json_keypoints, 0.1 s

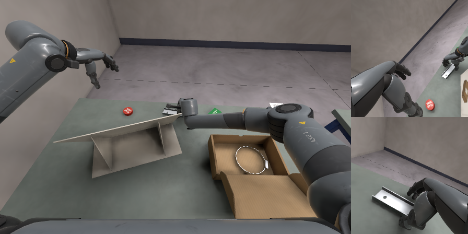R 664 -21 21, 9 23 -97, 98 -19 5, 60, tips 17 9 123, 27 85 125, 6 85 125, -16 85 121. L 583 268 329, 13 -6 -99, -89 43 -14, 85, tips 16 4 123, 28 -97 125, 6 -97 125, -17 -98 121. Base. Head 0 52. Camera 125 0 659, 61 0 -79, 0 -100 0
{"right": {"points": [652.6, -48.5, 136.9, 624.6, -13.3, 18.7, 702.6, -28.8, 22.4], "thumb": [17.1, 9.1, 123.5], "index": [27.1, 85.2, 124.9], "middle": [5.6, 85.3, 124.6], "ring": [-16.0, 85.1, 121.0]}, "left": {"points": [566.8, 274.5, 447.9, 535.8, 289.9, 321.7, 629.2, 245.5, 336.7], "thumb": [16.5, 4.0, 123.4], "index": [28.2, -97.0, 124.7], "middle": [5.6, -97.0, 124.7], "ring": [-17.1, -97.7, 121.0]}, "base": [0.0, 0.0, 0.000], "head": [-0.001, 0.908]}

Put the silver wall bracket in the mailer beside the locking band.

{"right": {"points": [652.6, -48.5, 137.2, 629.3, -14.2, 19.3, 697.9, -27.9, 22.6], "thumb": [17.0, 14.4, 123.5], "index": [27.1, 81.6, 124.9], "middle": [5.6, 80.2, 124.6], "ring": [-16.0, 80.0, 121.0]}, "left": {"points": [566.7, 274.5, 448.0, 535.8, 289.9, 321.8, 629.2, 245.5, 336.8], "thumb": [16.6, 3.9, 123.5], "index": [28.4, -97.6, 124.8], "middle": [5.6, -97.2, 124.7], "ring": [-17.5, -97.0, 120.9]}}
